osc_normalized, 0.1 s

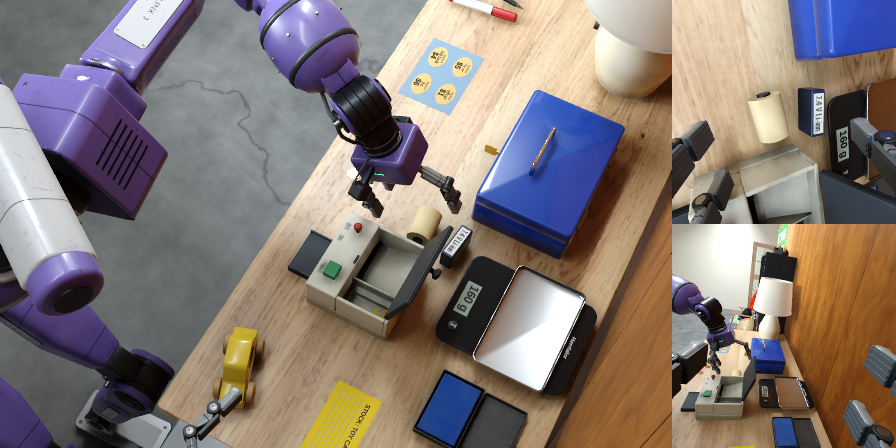R 565 -37 418, 18 98 -7, 98 -18 -4, 128. L 496 478 97, 40 10 -91, 91 7 41, 119. Camera 770 -310 1470, -24 44 -87, 87 48 1

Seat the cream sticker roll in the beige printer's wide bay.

[0.000, 0.000, 0.000, 0.000, 0.000, 0.000, -1.00, 0.007, 0.007, -0.055, -0.025, 0.018, -0.005, -0.34]
